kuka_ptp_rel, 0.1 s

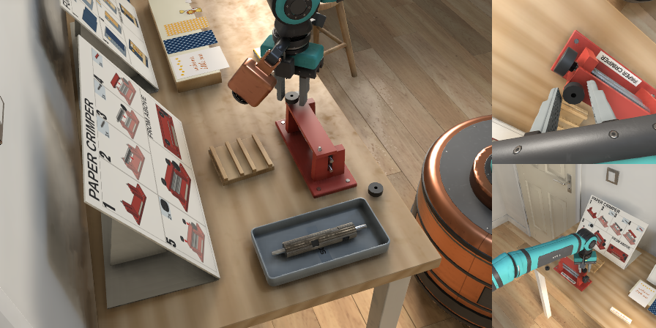R joints 14 5 100 0 74 -53, 684 -152 103, 0 -1 -100, -63 77 -1, 37. Camera 1067 576 765, -24 -65 -72, -91 42 -7

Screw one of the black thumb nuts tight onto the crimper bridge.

PTP_REL {A1 0.01, A2 -0.01, A3 0.05, A4 0.07, A5 -0.11, A6 -11.76}
